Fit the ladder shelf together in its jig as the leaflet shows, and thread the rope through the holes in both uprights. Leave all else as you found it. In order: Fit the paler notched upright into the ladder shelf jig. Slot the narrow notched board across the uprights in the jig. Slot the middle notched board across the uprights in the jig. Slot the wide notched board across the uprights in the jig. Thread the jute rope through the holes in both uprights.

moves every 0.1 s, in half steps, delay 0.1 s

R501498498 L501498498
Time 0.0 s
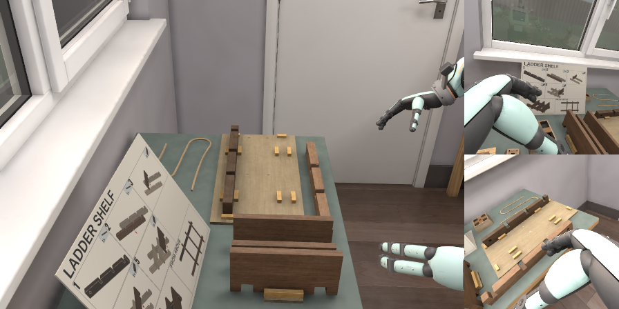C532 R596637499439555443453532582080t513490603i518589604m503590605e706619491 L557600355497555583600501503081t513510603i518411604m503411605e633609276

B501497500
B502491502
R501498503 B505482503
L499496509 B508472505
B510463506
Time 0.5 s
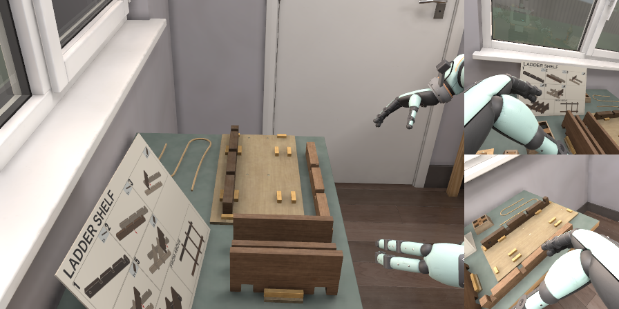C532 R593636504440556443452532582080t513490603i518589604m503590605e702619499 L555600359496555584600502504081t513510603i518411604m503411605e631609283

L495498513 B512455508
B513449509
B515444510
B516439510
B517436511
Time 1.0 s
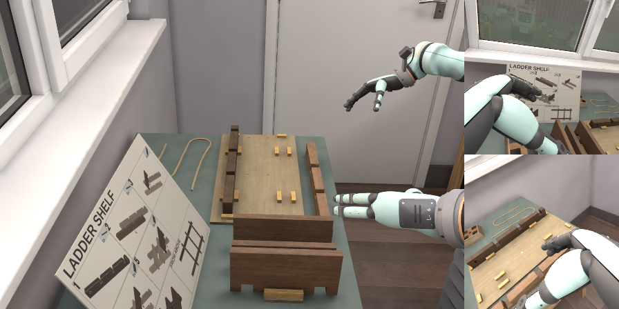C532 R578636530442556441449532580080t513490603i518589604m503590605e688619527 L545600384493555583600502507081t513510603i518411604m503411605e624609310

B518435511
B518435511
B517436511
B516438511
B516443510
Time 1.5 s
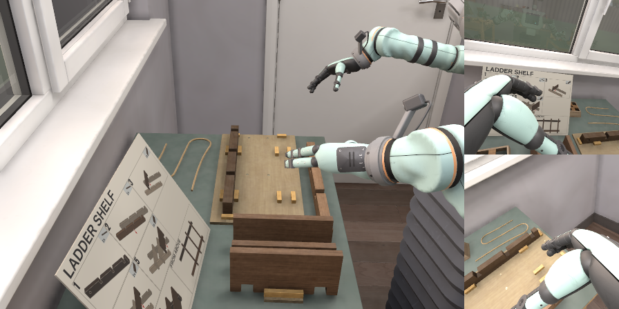C532 R560637558444555438446532578080t513490603i518589604m503590605e672619555 L532601411490556583599501511081t513510603i518411604m503411605e616609336

B514448509
B512454508
B510461507
B509469505
R503494495 B506478504
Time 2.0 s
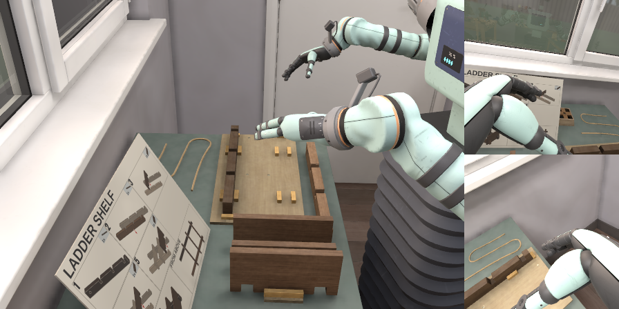C532 R545637581446555436444533576080t513490603i518589604m503590605e655619585 L521600433488556582599501514081t513510603i518411604m503411605e607609363

B503488502
hold
hold
hold
hold
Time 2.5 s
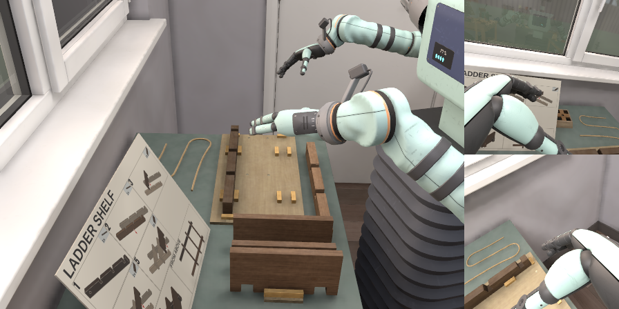C532 R543636582446556437443532576080t513490603i518589604m503590605e653619588 L521600434487555582599501514081t513510603i518411604m503411605e606609365

hold
hold
hold
hold
hold
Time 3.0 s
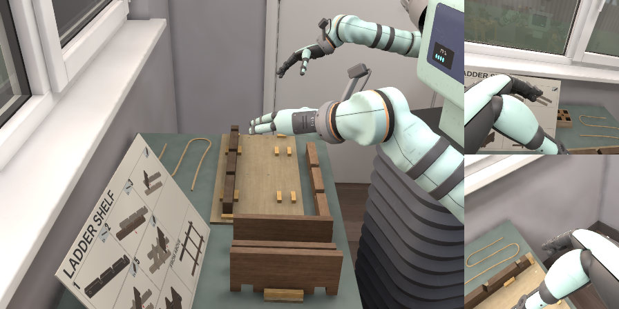C532 R543637583446555436443532576080t513490603i518589604m503590605e653619588 L520600435487555582599501514081t513510603i518411604m503411605e606609366

R500496496
R496502484500492500500
R486512455501476498500e476514502
R477520420504458498500e455528502
R471524382506438501500e434534506
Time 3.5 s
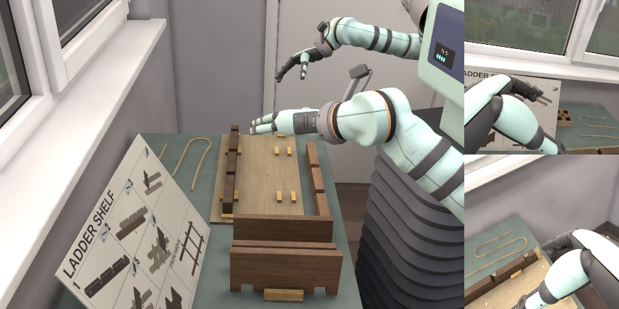C532 R540639572459557429431532565080t513490603i518589604m503590605e648623588 L521600434487555582599502514081t513510603i518411604m503411605e606609366

R471522350510418506500e413538508
R481516323515398513500e393538506
R501508309519380523500e374532502
R524500309520366534500e360524498
R548494324519354548500e350512492
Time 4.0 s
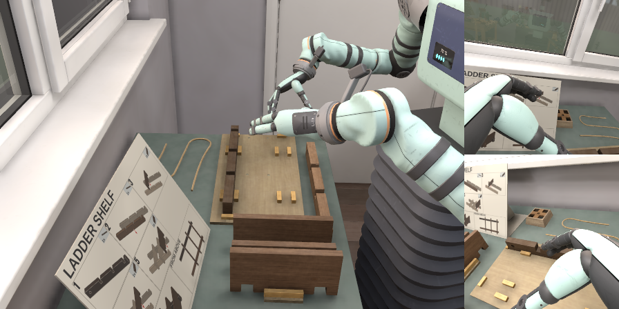C532 R540645525524568431403512479080t513490603i518589604m503590605e617632588 L520601434487555582599501514081t513510603i518411604m503411605e606609366

R564494352516346557500e342496486
R573496385513340563500e341478480
R569500424505342563500e345460476
R560506460498346559500e358446474
R544508491494352550500e371434472
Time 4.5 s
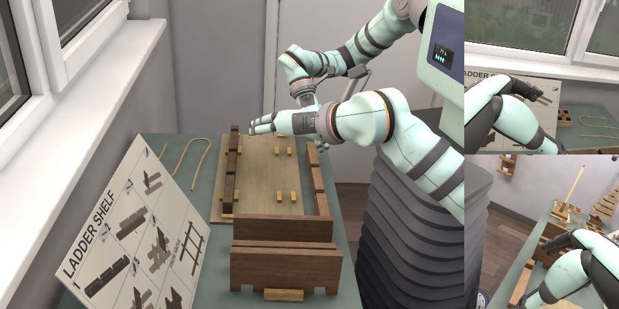C532 R556646500536593489498489401080t513490603i518589604m503590605e584628584 L520601434487555582599501514081t513510603i518411604m503411605e606609366

R525506512492362539500e387426472
R510504527491376527500e405422473
R499500534492392518500e422424476
R491496536492410509500e439430481
R490494533494430503500e453440485
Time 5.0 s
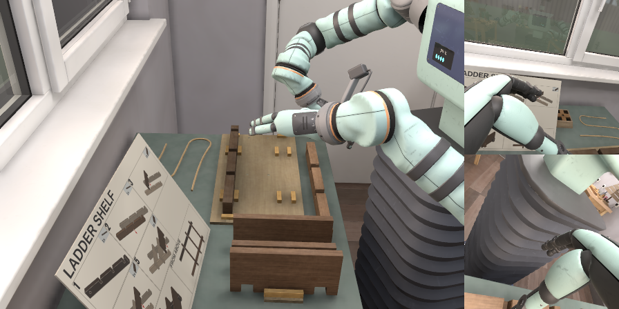C532 R559648505506600506592497461080t513490603i518589604m503590605e556609578 L520601434487555582599501514081t513510603i518411604m503411605e606609366

R490494526497450501500e468454488
R492494518498466499500e478470490
R497494510498484499500e490484494
R502496504500496500500
hold
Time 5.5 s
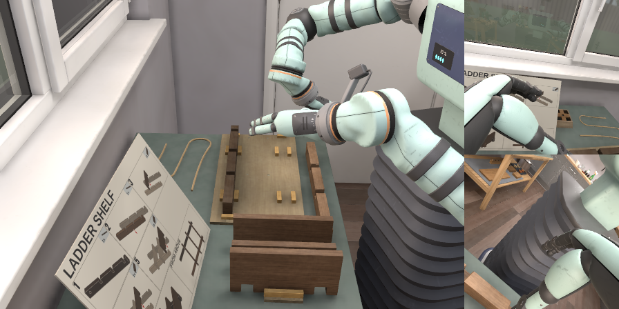C532 R556647510504600505600496495080t513490603i518589604m503590605e548599576 L520600434487555582599501514081t513510603i518411604m503411605e606609365

R502498501
hold
R502502501 L502502501e499496495
R503514499e489498499 L502514501e501490482
R503532499e480504498 L502532501e501494475
R500544500e482518499 L500544500e499506474
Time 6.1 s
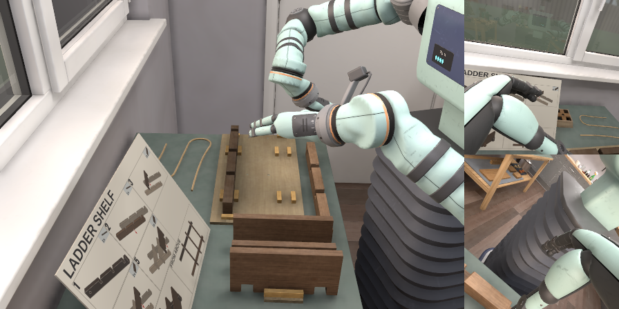C532 R557650510504600505600496495080t513490603i518589604m503590605e546599575 L521603434487555582599502514081t513510603i518411604m503411605e607608362

R500550500e485530498 L500550500e499514478
R500542500e487530499 L500544500e497516482
R502536504e487530499 L503536499e496516484
R503532502500500500500e486526501 L506530501e493514484
R503520502e484520500 L505516503e491508483
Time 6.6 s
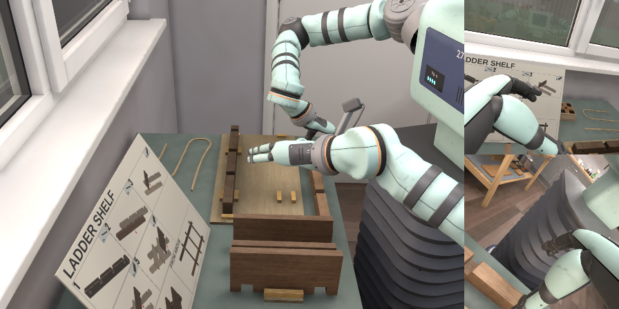C532 R556662510504600505600496495080t513490603i518589604m503590605e543606576 L520616434487555582599501515081t513510603i518411604m503411605e606612358

Re488504500 Le493494489
L503494502
hold
hold
hold
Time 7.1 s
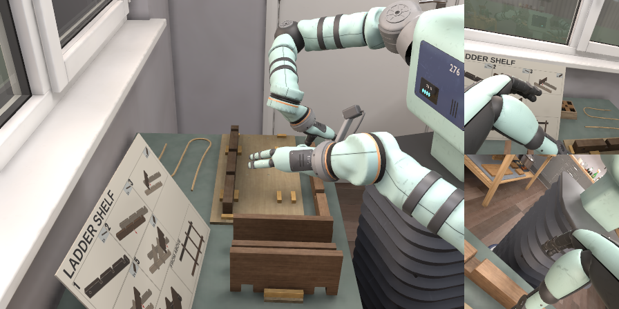C532 R556665510504600505600496495080t513490603i518589604m503590605e541607576 L521618434487555582599501514081t513510603i518411604m503411605e605611355

R500504500t500504501i500497501m500496500 L500492493499498502500
R500510500t500509501i500491501m500490500 L496482484497496505500
R502518501t500511501i500489501m500488500 L495470472496494507500
R501526503t500513500i500488500m500488500 L497458461494492510500
R501534503t500511500i500489500m500488500 L496444451492488514500
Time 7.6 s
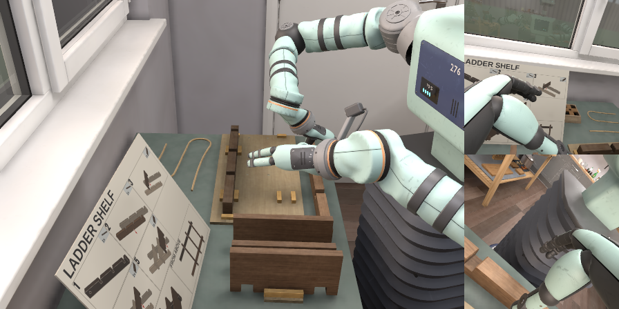C532 R556668510504600505600496495067t513499605i518579606m503580605e542610575 L519613429482557580598506518081t513510603i518411604m503411605e608607353

R501542503t500511500i500489500m500488500 L494436446490486517500
R499542502t500504500i500498500m500498500 L497430445487486518500
R501540503t500510499i500495499m500497499 L500428447488486516500
R501532503t500504500i500497500m500497500 L503434455491488516500
R502526501t500505500i500495500m500497500 L505444464492490514500
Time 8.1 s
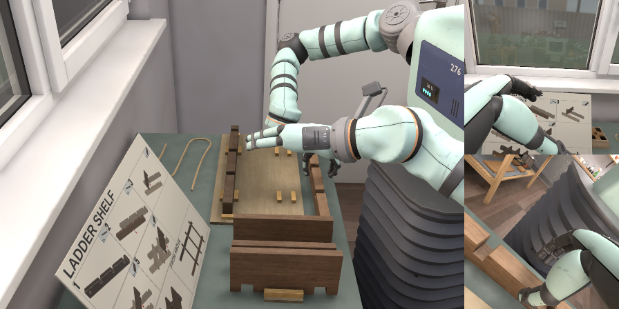C532 R556680511504600505600496495044t513512604i518568605m504569605e544617574 L517596414464560571593523528081t513510603i518411604m503411605e615596350

R502522501t500499500i500498500 L505460475494494510500
R502520501t500499500m500499500 L503474486497496505500
R502514501 L501486494
R502510501 L501494498499500502500
hold
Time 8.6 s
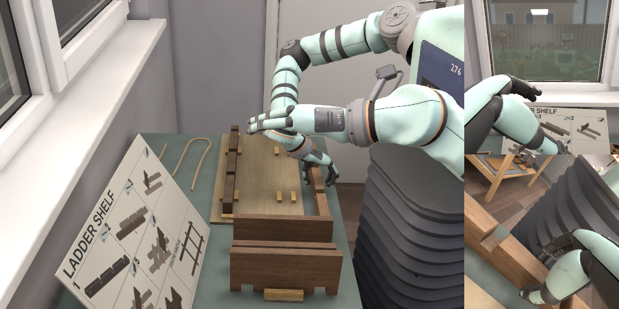C532 R556685511504600505600496495040t513513604i518565605m504566605e545621573 L518588409457560567590530531081t513510603i518411604m503411605e617593349

R502500501
hold
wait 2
L502498504
R502496501 L504496505
hold
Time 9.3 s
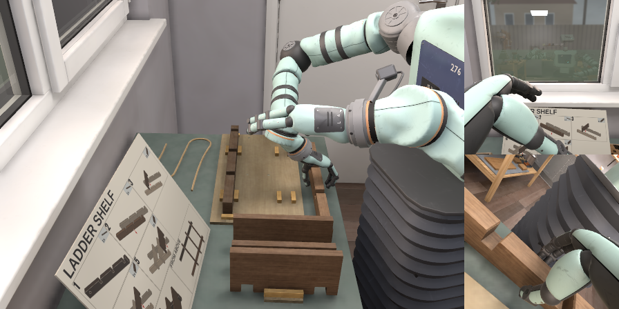C532 R556686511504600505600496495040t513513604i518565605m504566605e545621573 L518588409457560567590530531081t513510603i518411604m503411605e617593349

R502496504
hold
R502498501
Rt501507500i500494500m500494500
Rt500508501i502495501m499495501
Rt501517497i501490498m500491497
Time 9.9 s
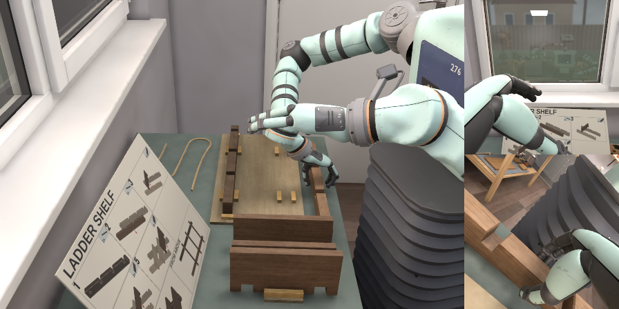C532 R556686511504600505600496495038t513514604i518564605m504565605e545621574 L518588409457560567590530531081t513510603i518411604m503411605e617593349

Rt502519495i501490498m500491497
Rt503519494i500490498m501491497
Rt502518493i500491497m501491496
Rt502518492
Rt501518492
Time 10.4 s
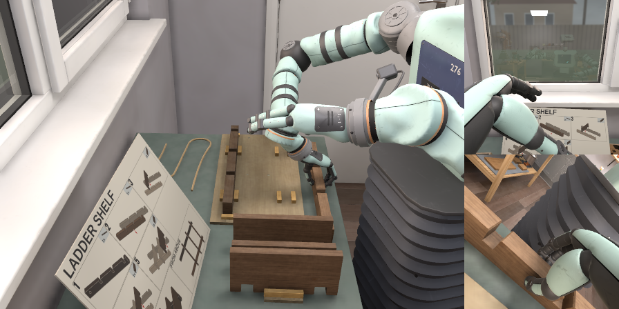C532 R556686511504600505600496495019t514526603i520557605m504557604e545621574 L518588409457560567590530531081t513510603i518411604m503411605e617593349

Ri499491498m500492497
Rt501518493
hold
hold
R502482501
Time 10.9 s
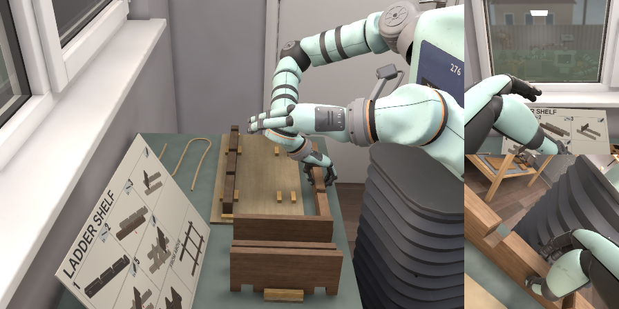C532 R556686511504600505600496495019t514526603i520557605m504557603e545621574 L518588409457560567590530531081t513510603i518411604m503411605e617593349

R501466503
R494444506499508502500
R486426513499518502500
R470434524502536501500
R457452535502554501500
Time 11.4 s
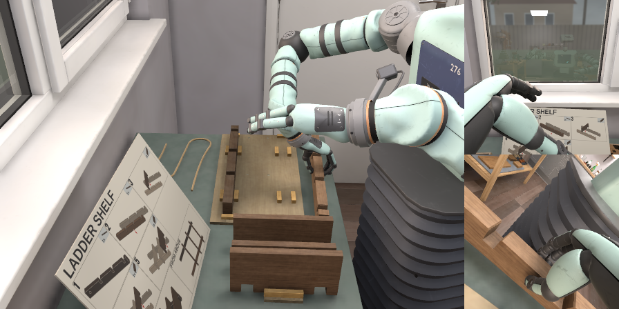C532 R554675512503600504599497489019t514526603i520557605m504557603e544613578 L518588409457560567590530531081t513510603i518411604m503411605e617593349

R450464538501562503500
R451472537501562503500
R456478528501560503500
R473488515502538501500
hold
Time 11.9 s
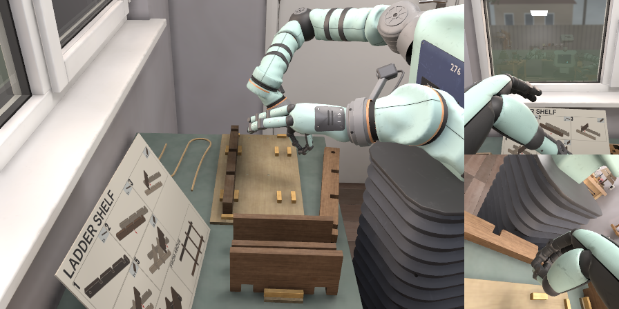C532 R542665521504600504579500438000t515542597i519550603m504549600e553602593 L518588409457560567590530531081t513510603i518411604m503411605e617593349

R500498500
R503498499500500500500t499493503i499496500m500496500
Rt500485505m500496501
Rt502484505i499497500
Rt502480506i499500501m499500502
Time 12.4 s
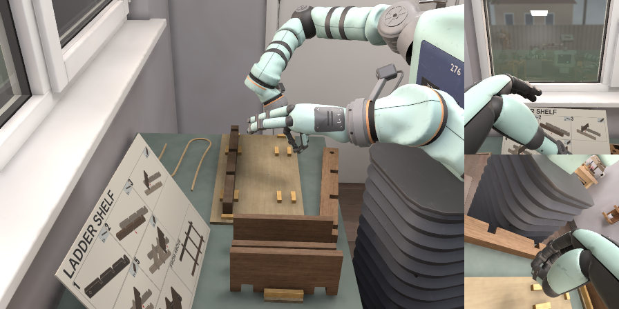C532 R540665521504600504575500434000t515537599i518548603m504547601e553602593 L518588409457560567590530531081t513510603i518411604m503411605e617593349

Rt502480504i499502501m499501502
Rt501480502i500502501m500502502
Rt500480500i500502501m500502502
Rt499484500m500502502
Rt499488500
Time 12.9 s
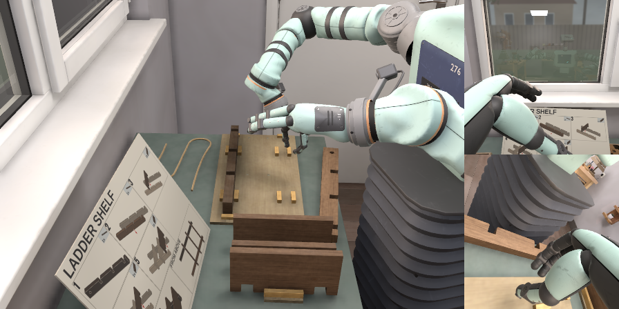C532 R540665521504600504575500434030t517506605i518549605m504548604e553602593 L518588409457560567590530531081t513510603i518411604m503411605e617593349

Rt499489499i500501501
Rt499489498
Rt499490497
Rt499490497
Rt499490497
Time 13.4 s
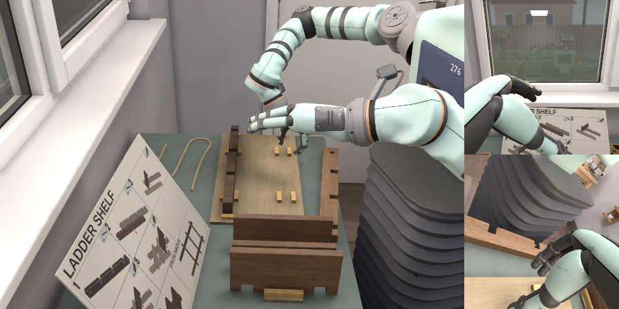C532 R540665521504600504575500434048t515489603i518550606m503549605e553602593 L518588409457560567590530531081t513510603i518411604m503411605e617593349

R502490501t499491497 L503490502
R502474501t499493497e505490499 L504474500e502474501
R502460501499500502500t499495497e510480499 L506458501e505454503
R502448501e511470497 L506444501499500502500e502448504
R504450500e507468495 L503448502e500454504
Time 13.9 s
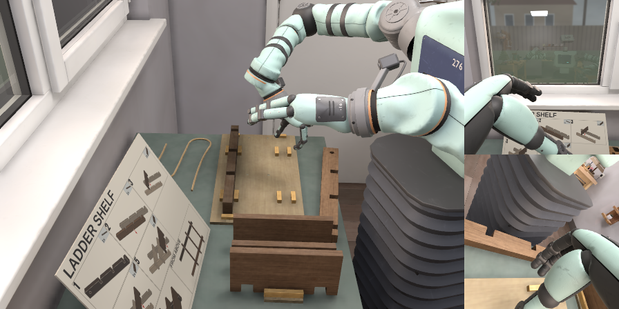C532 R540659521503600504575500434058t514479599i518550606m503549605e555597594 L518581409456560567590531531081t513510603i518411604m503411605e618584349

R503452499e506466494 L502454501e500454504
R500456500e506466494 L500458500e500458504
R500458500t500501501e506466494 L498458499e500458504
R502466501e506470494 L500466500e501460503
R502480501501500498500e504482493 L502480501e501472503
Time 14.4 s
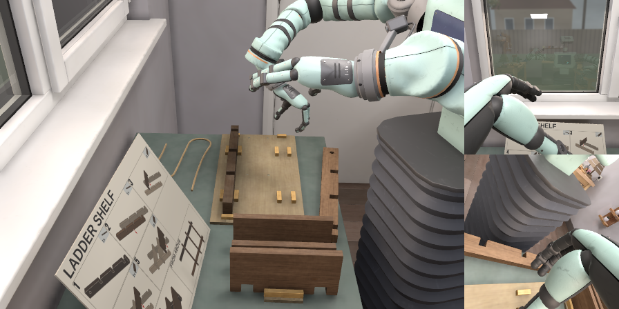C532 R540646521503600504575500434059t513478598i518550606m503549605e557587593 L518569409456560567590531531081t513510603i518411604m503411605e619572350

Rt500498499e500498493 L502494501
L502498501501500498500
L500498500
hold
hold
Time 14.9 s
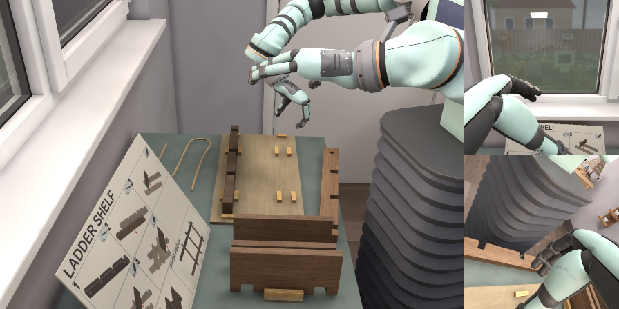C532 R540645521504600504575499434059t514478599i518550606m503549605e557587592 L518568409457560567590530531081t513510603i518411604m503411605e619571350

R511502504501496505500
R522510510502492508500
R537520516504488514500
R550532522506482517500
R565544528509476524500
